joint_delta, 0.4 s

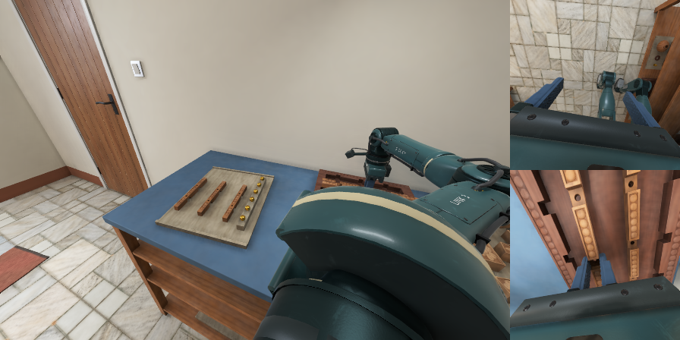R joints 93 126 -93 69 -93 91 -67, 17 -754 69, -5 0 -100, 16 -99 -1, 18. L joints 89 77 -73 137 101 -101 61, 300 280 148, 1 1 -100, 0 -100 -1, 110. Torso joints 295. Base. Head -57 30. Camera 78 -76 468, 47 -73 -50, -84 -54 0

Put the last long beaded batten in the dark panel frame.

R503499493498501495500491 B500500500 E501500
